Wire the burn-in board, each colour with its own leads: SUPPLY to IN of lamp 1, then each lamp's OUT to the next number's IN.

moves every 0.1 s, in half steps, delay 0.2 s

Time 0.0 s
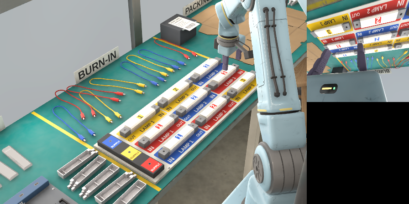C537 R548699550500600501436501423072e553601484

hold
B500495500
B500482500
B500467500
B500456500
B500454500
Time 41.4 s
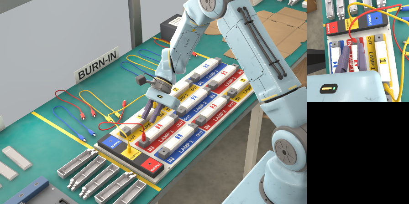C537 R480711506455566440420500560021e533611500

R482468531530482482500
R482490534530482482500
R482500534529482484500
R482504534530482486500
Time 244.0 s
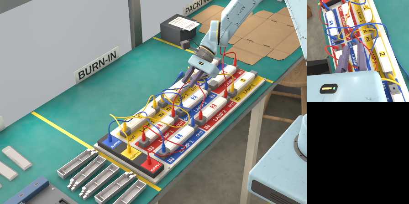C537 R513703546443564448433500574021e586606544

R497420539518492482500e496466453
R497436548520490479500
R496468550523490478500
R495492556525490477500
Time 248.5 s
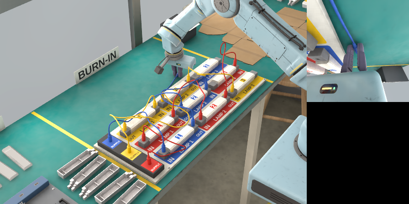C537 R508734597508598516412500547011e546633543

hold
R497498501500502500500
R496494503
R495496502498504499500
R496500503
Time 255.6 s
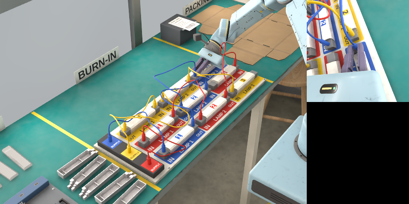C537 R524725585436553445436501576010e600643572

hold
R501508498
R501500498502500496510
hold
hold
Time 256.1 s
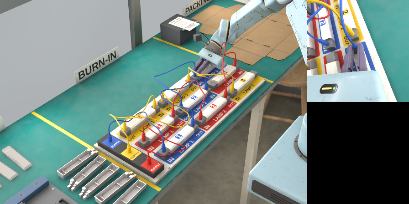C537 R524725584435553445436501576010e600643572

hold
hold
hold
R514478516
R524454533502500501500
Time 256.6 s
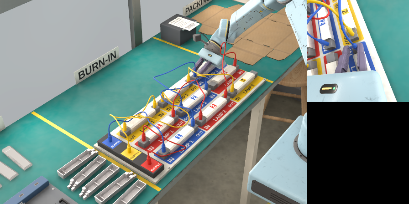C537 R524725585436554446436501577020e600642572

R520430540
R504418536
R494408533
R490406531e496470487
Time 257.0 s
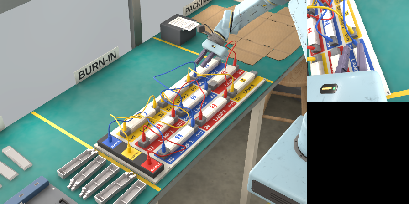C537 R527714591436555447436500577020e602636569

R489406530
R491412529500500500540
R490426524500498500540
R492446519500500500540
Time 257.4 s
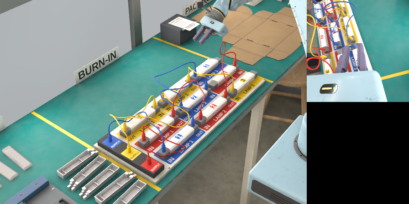C537 R525695597436555446436500577020e601631566

R495472509499500502540
R499490502499500502532
hold
hold
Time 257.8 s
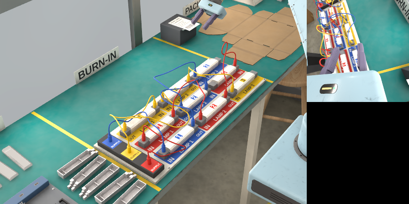C537 R524683601436555446436500576061e599628565

hold
R494504490505490496460
R486506479506480492460
R478506473509472491460
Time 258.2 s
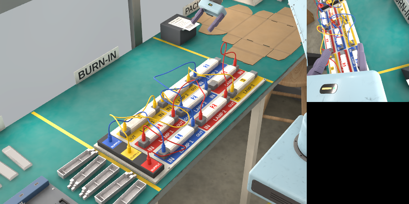C537 R524683601436554446436500577072e599628565

R479508471512468490460
R478508468513468489471
R478508468515468490500
R478508468514466491500
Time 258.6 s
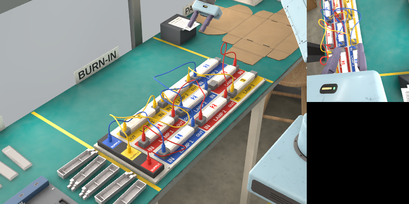C537 R520684596451562439422499562037e591630564

R478508468515466492500
R477508470515468492500
R479506471514468494500
R479508471516466495500
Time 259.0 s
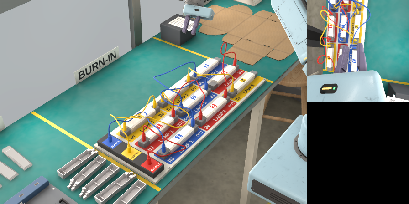C537 R515686589471572437409500541022e582630562

R477508470518466496500
R477506470517468498500
R477508470514466498500
R477508470512466499500e471502487
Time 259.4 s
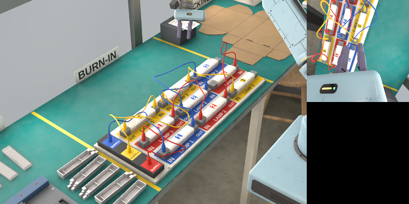C537 R511687583490580441401500517022e573629558

R474510468509464500500
R476512467504464500500
R475512466502464501500
R475512466502464501500
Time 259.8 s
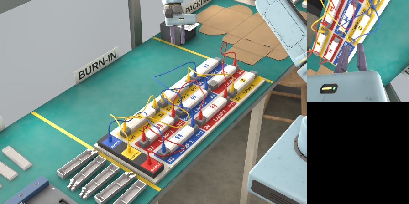C537 R506689576505585448401500490022e566629554

R476512467504464502500
R476512467504464502500
R476510467504464502500
R476510469504464502500
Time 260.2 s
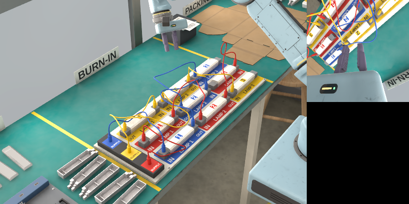C537 R500692567520587454409499459022e556631549

R475512466502462501500
R474512468502464501500
R474514468502464501500
R474522464500464500500
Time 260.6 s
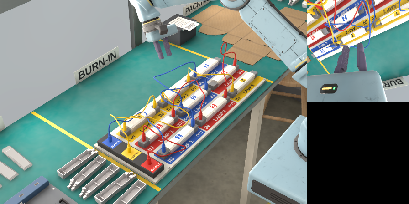C537 R495694561530587462422500438022e551632546

R474530459499464497500
R477528466499472497500
R483524473498478499500
R491514486498488499500
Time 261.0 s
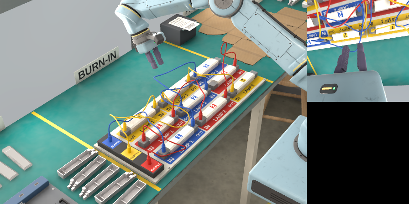C537 R489699554540587472441500419022e543635540

R498506495
hold
hold
hold
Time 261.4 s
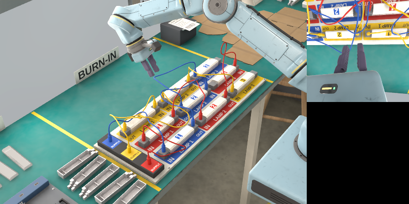C537 R487702550543587475450500413022e539637538

R496522487499500497500e495516504
R494546477498500495500
R498568483
R503574495499500497500
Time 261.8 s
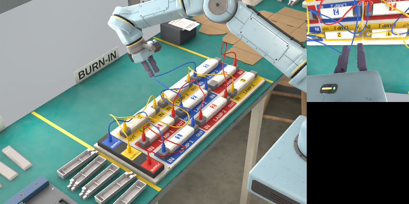C537 R487704549544586475450500413022e539638538

R505568507
R505550512498500499500
R506524510
R503508504
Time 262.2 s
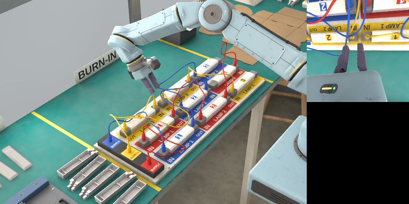C537 R487719547546585474450501413022e536646540

hold
hold
hold
R514504491
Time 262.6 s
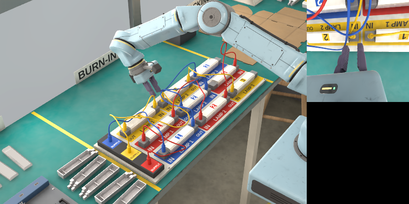C537 R488722548546585474450500413022e536648541

R526508484
R528508485
R522506489e520486513
R513502496e516494513
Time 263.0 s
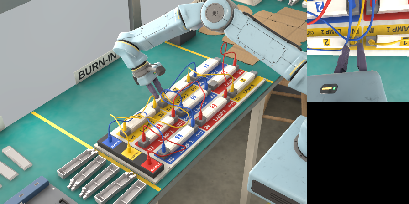C537 R491724546546585474450500413022e538646542

R507500504e508498506
R503502504
hold
hold
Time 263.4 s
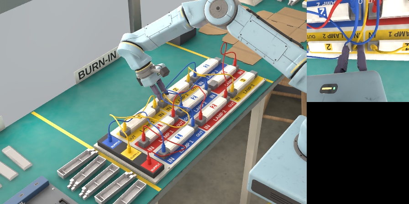C537 R494724546546585474450500413022e541644544

R500500500500500500478
hold
hold
hold
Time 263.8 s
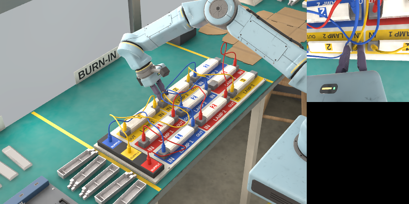C537 R494724546546585474450500413011e541644544

hold
hold
hold
hold
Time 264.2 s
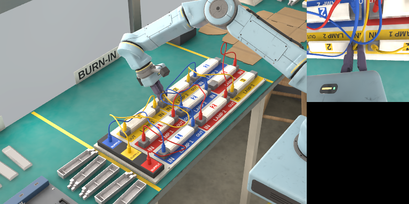C537 R494724546546585474450500413010e541644544

R501506498
R503510499
R503512499
R504516497
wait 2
R501506498
R501500498500500500511
R498498499
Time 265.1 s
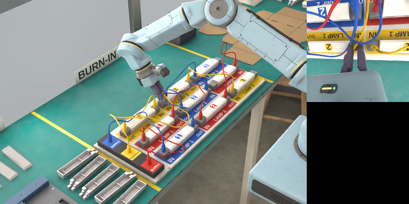C537 R494724546546585474450500413010e541644544

hold
R500500500
hold
hold
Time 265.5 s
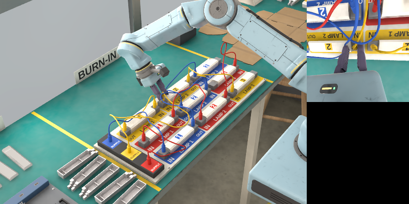C537 R494724546546585474450501413022e541644544

hold
R479484505
R458468507500502500500
R444450495501506503500
R439440479501510503500
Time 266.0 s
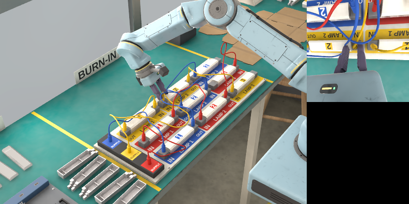C537 R491722546546585474450500413022e538645542

R436448453501514503500
R438466434502516501500
R436474424502516501500
R437482422502514501500e464520456
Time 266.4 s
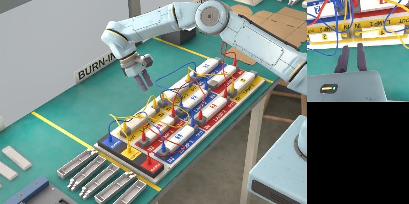C537 R479711541543586471444500417022e533645535

R440496421500514500500
R444514421498512499500
R454538433496510498500
R465558450496508498500
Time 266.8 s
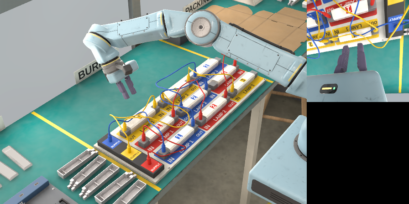C537 R465707524539586468435500424022e524650524

R482562475
R494556490498502499500
R500534500
hold
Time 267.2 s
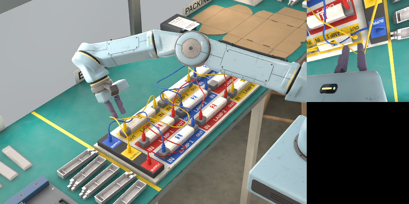C537 R458718512538585464431500428022e517661517

hold
hold
hold
R500500500
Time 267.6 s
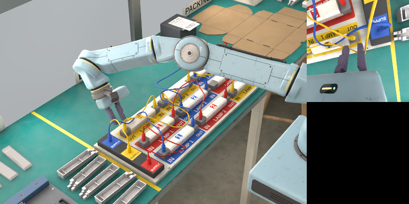C537 R458722512538585463430500428022e517664517

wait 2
R509504491
R519508481
R521506482
R516504486
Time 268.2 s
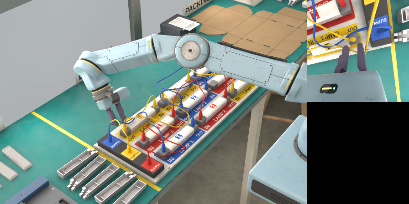C537 R459723511538585463431500428022e517662518

R512504495
R507500499
R503500504
R501500503
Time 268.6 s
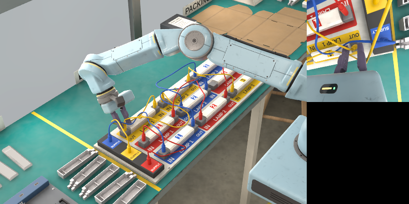C537 R462724509538585463430500428022e520657521

hold
R500500500501500498479
hold
hold
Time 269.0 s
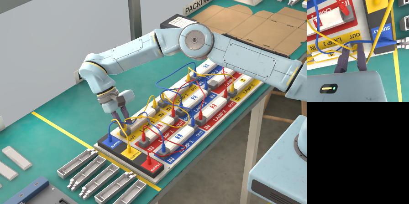C537 R462724509538585463430500428022e520657522

hold
hold
hold
hold
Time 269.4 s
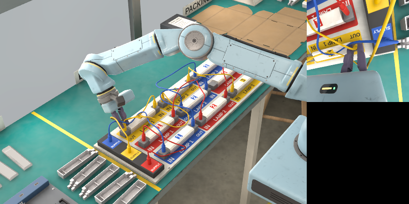C537 R462724509538585464430501428010e520657521

hold
R501504498
R501508498
R504512497
R504516497
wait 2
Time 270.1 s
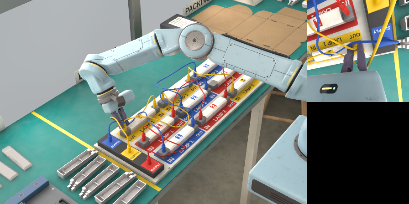C537 R463724509538585464430500428010e520657521

R501508498
R499502497500498500511
R498500499
R500498500
hold
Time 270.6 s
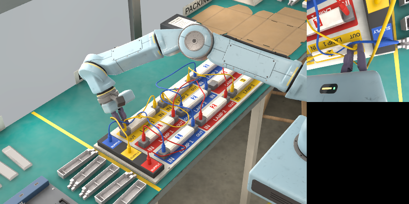C537 R462724509538585464431501428013e520657521

hold
hold
R489492508
R479478514
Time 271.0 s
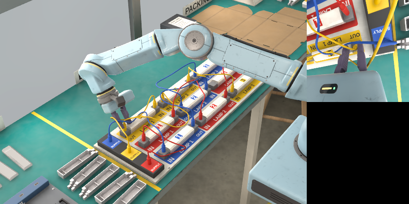C537 R462724509538585464431500428021e520657521

R476460517501500503500
R477442522503502504500
R490430531506502505500
R505430541507502508500
